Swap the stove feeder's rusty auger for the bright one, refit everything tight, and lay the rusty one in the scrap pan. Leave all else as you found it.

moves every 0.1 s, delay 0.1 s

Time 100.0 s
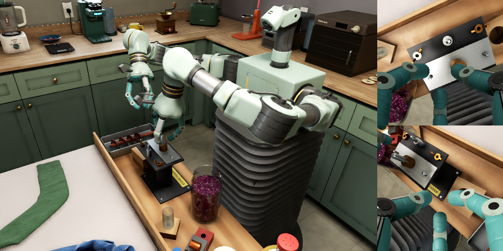C533 R457622471514579441444556561024t500480647i517510646m483510646e462607567 L479625427476597503443484581032t500524647i520488647m479488647e548585385

R497504488500481509500 L504501485500519510500
R497504488500481509500 L505502485500519510500
R497505488501481509500 L504501485499519510500
R496504488500481510500 L504502485499518510500
R496505488500481510500 L504503485500518509500
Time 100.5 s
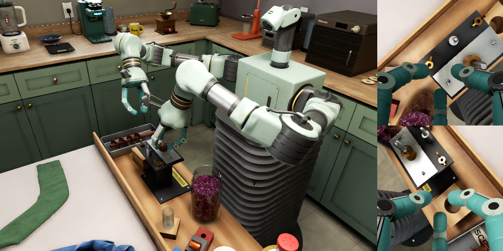C533 R455624466520582446423547543024t500480647i517510647m483510646e460605560 L479626421464593510470478593032t500524647i520488647m479488647e555590377

R496505488500481510500 L504508486500517509500
R497505488501481509500 L504514488500515508500
R497505488501480509500 L503520492500510505500
R497505487500480509500 L502522496500505502500
R498507485500481509500 L501522499
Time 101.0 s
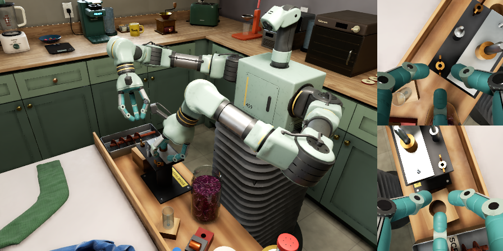C533 R453627460524585454407534516024t500480647i517510646m483510646e459602552 L480632415457588519495476597032t500524647i520488647m479488647e563599370

R501509482500483509500 L501520501
R505511479500487507500 L501518501e500517498
R510512479500492504500 L501515500e499516499
R512513480 L502509500
R512514484
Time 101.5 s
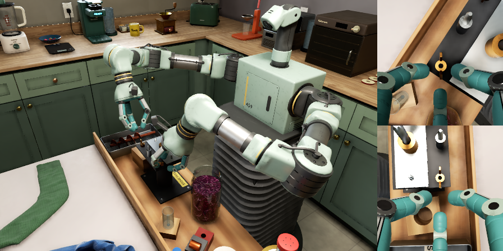C533 R454632451524588459403524495024t500480647i517510647m483510646e458601541 L480641415457588519495476597032t500524647i520488647m479488647e564606369

R508514490
R505515495
R502516499
R502515500 L501499501
R501510501
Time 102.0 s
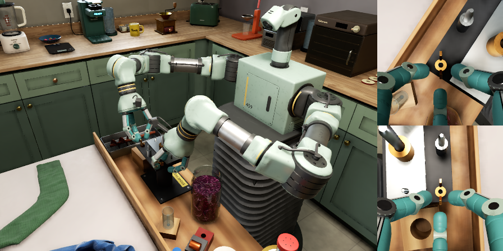C533 R457641448524588459403524495024t500480647i517510647m483510646e458607538 L480642415457588519495476597032t500524647i520488647m479488647e564607369

hold
hold
hold
R501498501500500501500t500505500i496498500m503498500 Lt500496500i496502500m504502500
R501498501500501501500m504498500 L501499501t500495500i495503500
Rt500505500i496498500m504498500 L501499501500499500500t500495500m504502500
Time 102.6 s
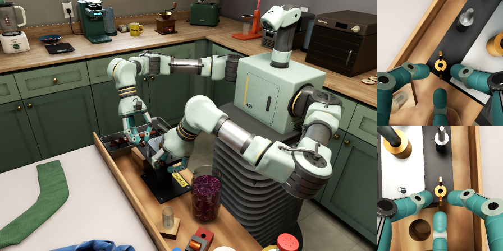C533 R457642448524588459403524495020t500482647i516509647m484509646e458607538 L480642415457588519495476597028t500522647i519489647m481489647e564607369

Rt500505500i496498500m504498500 Lt500495500i495503500m505503500
Rt500505500i496498500m504498500 Lt500495500i495503500
Rt500505500i496497500m504498500 Lt500495500i495503500m505503500
Rt500505500i495497500m504497500 Lt500495500i495503500m505503500
Rt500505500i495497500m504497500 Lt500495500i495503500m505503500
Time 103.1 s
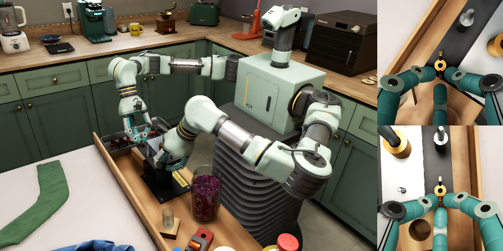C533 R457642448523588459403524496006t500490647i510505647m490506647e458607539 L480642415457588519495476597011t500513647i511493647m488493647e564607369

Rt500502500i497499500m504497500 Lt500495500i495503500m505503500
Rt500500499i500500499m505497500 Lt500495500i495503500m505503500
Rt500503499i496497498m502499499 Lt500499500i498501499m505503500
Rt500508496i492494495m506497495 Lt500498499i496503498m503502498
Rt500511495i487492493m510495493 L501499501t500495497i492506495m507504495
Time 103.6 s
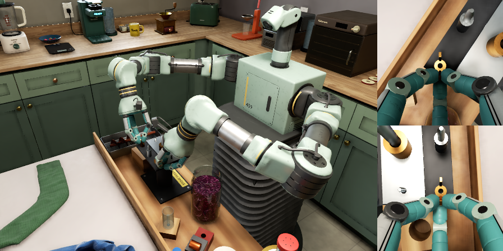C533 R457642448523588459403524496001t500492647i508505647m494503647e458607539 L480642415457588519494476597003t500510647i508495648m492495648e564607369

Rt500511494i486491492m511494493 Lt500491495i488508492m511507492
Rt500509496i488492493m507496496 Lt500490494i487509491m512507492
R501497501t500507496i491492494m504497497 L501497501m509505495
R501492500 L501492500t500492496i490508493m506503496
R502486500t500508496 L501485500t500494497i492507495m504502498
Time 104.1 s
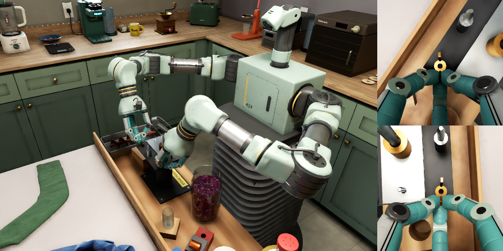C533 R457642448523588459403524496000t500493647i507505647m495502645e458607539 L480642416457588519495476597000t500508646i506496647m496497645e564607369

R505482501500503501500 L504481503500499500500
R508481503501506501500 L508480506500498500500t500493497
R513486507501511501500 L513486511499495499500i492508494
R518491509501516500500 L517492514499493498500
R520496510502519500500 L520497517499492498500
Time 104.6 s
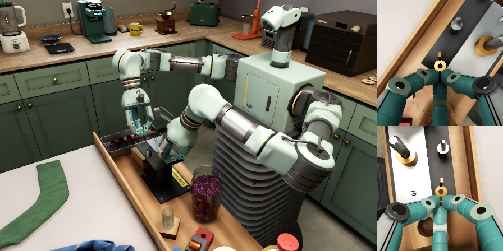C533 R460635449517589457403522508000t500493647i507505647m495502645e458603541 L484635418457589516489477597000t500509647i506496647m495497645e564601369

R521497510502520500500m504498498 L520499517499492498500
R521498510502520500500 L516502512500493498500
R520499510501520500500 L511505508
R516503508501515500500 L506505504500498499500
R510505505501509500500
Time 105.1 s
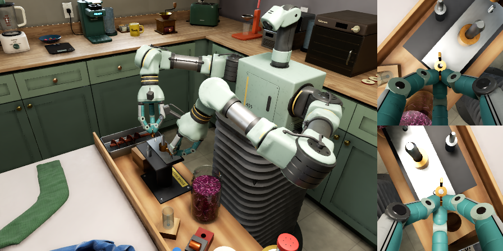C533 R468635453504590456409522536000t500493647i507505647m495503645e458603545 L490636423458590512480478595000t500509647i506496647m495497645e564600370

R505505502
Ri491491494
hold
hold
Lt500492496i492509494m503502498
hold
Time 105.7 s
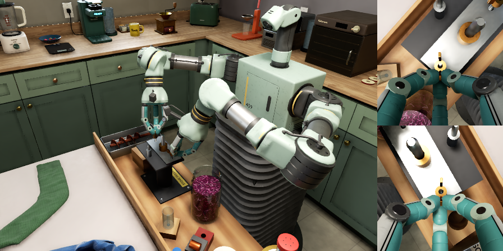C533 R470637454502590457411522541000t500493647i507505647m495503645e458604546 L490636423458590512479478595000t500509647i507496647m495497645e564600370

R501498500500499500500 L500499500500502500500
R500499500500497500500 L499499500500505499500
R500499500500496500500 L499500500500505499500
L500499500
Ri491490493m503498498 L501499500t500491495i491510493
Lm504502498
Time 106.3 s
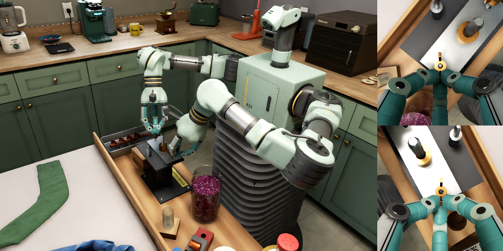C533 R469637454504590457410522537000t500493647i507505647m495503645e458604546 L490637423460591514484479596000t500509647i507496647m495497645e564601370

hold
Li491511492m505503497
hold
Lt500490495i490511492
R501500500499499500500 L501500500500501500500
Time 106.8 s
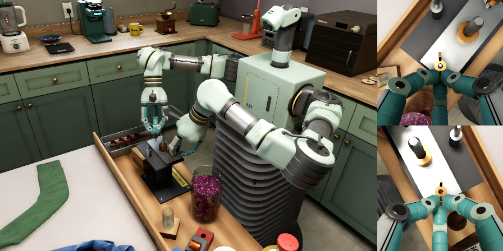C533 R470637454504590457410522537000t500493647i507505647m495503645e458604546 L490637423460591514484479596000t500508646i507496647m495497645e564601370

R501501500 L501501500500501499500
R501503500 L501503500i490512492m505503497
R501503501 L501503501
R501504501 L501504501
R502505501 L501504501t501490494i489512491
